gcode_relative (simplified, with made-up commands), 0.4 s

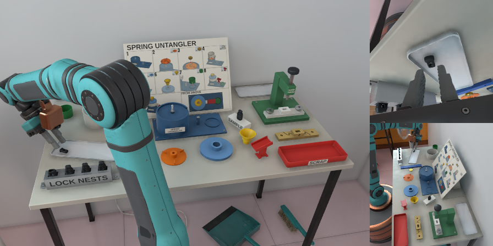R 561 234 43, -37 -39 -84, 73 -69 0, 22. Base. Camera -397 156 771, 74 -31 -60, -38 -93 0

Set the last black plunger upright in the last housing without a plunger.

G91 G1 X1.0 Y0.7 Z-15.3 A0.0 B0.0 C-0.3 S21.7
